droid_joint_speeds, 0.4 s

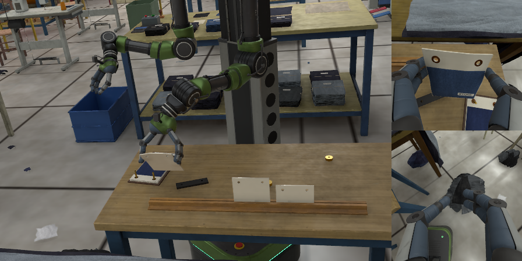R joints 44 -9 115 58 -107 43, 453 -356 1033, 67 6 -74, 9 -100 0, 24, tips 0 -21 145, 12 20 147, -12 20 147. L joints 7 -5 103 23 -46 92, 594 302 993, 57 44 -70, 58 -82 -4, 105, tips 0 61 145, 12 -61 147, -12 -61 146. Torso joints 779. Base. Camera 1219 1368 1670, -53 -73 -44, -77 63 -12

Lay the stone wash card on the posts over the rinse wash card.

[0.00, 0.00, 0.00, 0.00, 0.00, 0.00, 0.81, 0.000, 0.000, 0.000, 0.000, 0.000, 0.000, 0.000, 0.000, 0.000, -0.16, 0.18, -0.14, 0.09, -0.52, 0.49, 0.19, 0.000, 0.000, 0.000, 0.000, 0.000, 0.000, 0.000, 0.000, 0.000, 0.000, 0.000, 0.000, 0.000]
